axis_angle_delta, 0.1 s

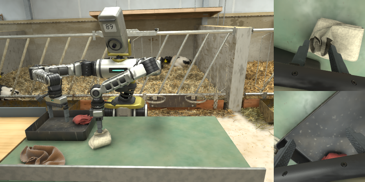R 404 -279 938, 0 0 -100, -40 -92 0, 110. L 400 -62 877, 0 0 -100, 98 20 0, 42. Base. Camera 1371 238 1406, -95 -9 -31, -9 100 -3

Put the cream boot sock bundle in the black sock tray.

right position: 0.0 0.0 0.0
left position: 0.0 0.7 3.5; rotation: 0.13 0.83 0.54 0.1
base: 0.0 0.0 0.0
